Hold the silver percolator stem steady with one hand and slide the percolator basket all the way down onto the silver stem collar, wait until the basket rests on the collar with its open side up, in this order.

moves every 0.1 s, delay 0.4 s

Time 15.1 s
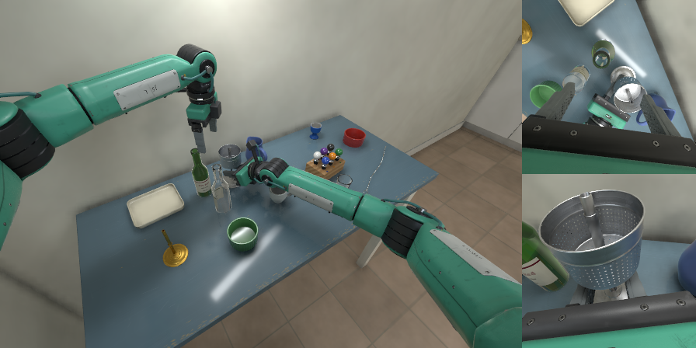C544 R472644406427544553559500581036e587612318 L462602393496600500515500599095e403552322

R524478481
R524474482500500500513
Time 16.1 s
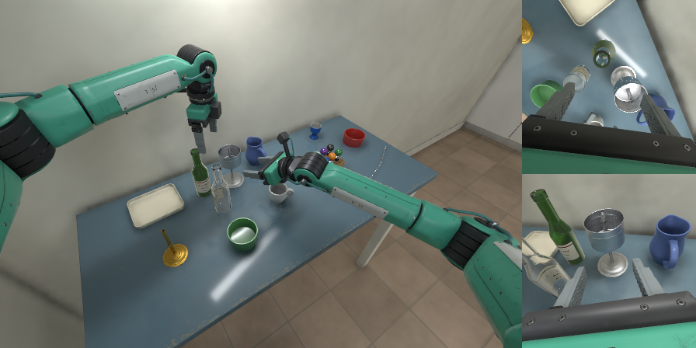C544 R494625390427544553559500581066e612608309 L462602393496600500515500599095e403552322

hold
hold
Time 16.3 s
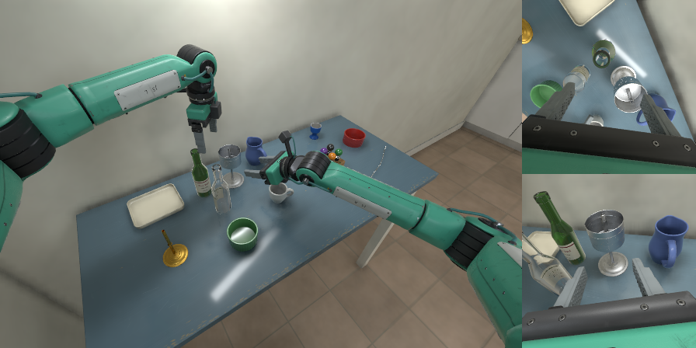C544 R494625390427544553559500581066e612608309 L462603393496600500515500599095e403552322

hold
hold
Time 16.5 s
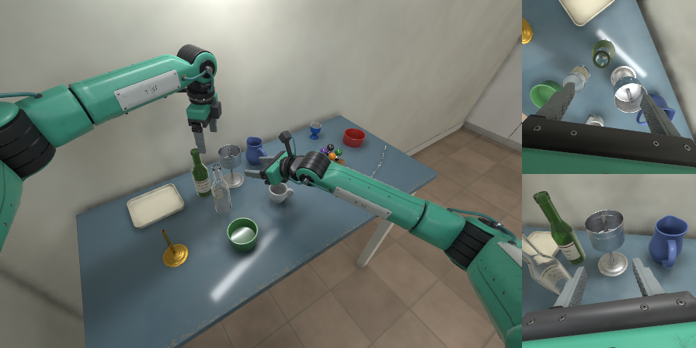C544 R494625390427544553559500581066e612608309 L462603393496600500515500599095e403552322

hold
hold
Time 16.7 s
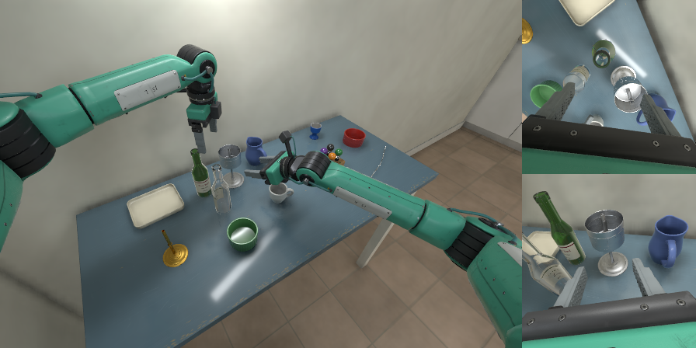C544 R494625390427544553559500581066e612608309 L462603393496600500515500599095e403552322

hold
hold
